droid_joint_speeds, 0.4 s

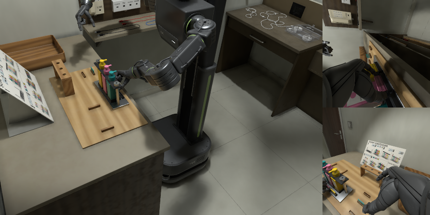R joints 79 93 -76 113 116 -51 12, 445 -323 1054, -10 53 -84, 98 19 1, 45, tips 13 0 105, 13 79 106, 5 36 62, -9 34 55, -18 33 50. L joints 79 28 -123 125 -6 -53 37, 415 -22 846, 71 1 -70, -2 100 -1, 29, tips 13 -11 105, 13 -67 106, 5 -38 54, -8 -36 48, -18 -34 44. Torso joints 717. Base. Camera 818 1045 1698, -41 -63 -66, -86 51 4

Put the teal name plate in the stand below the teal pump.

[-0.12, -0.27, -0.04, 0.07, -0.42, -0.08, -0.72, 0.44, 0.000, 0.000, 0.000, 0.000, 0.000, 0.000, 0.000, 0.000, 0.000, 0.000, 0.000, 0.000, 0.000, 0.000, 0.000, 0.17, 0.03, 0.05, 0.16, 0.20, -0.06, -0.05, 0.60, 0.000, 0.002, 0.000, 0.000, -0.006, 0.001, 0.000, 0.003, 0.013, 0.000, 0.005, 0.007, 0.000, 0.002, 0.005, 0.000, 0.000, 0.000, 0.000]
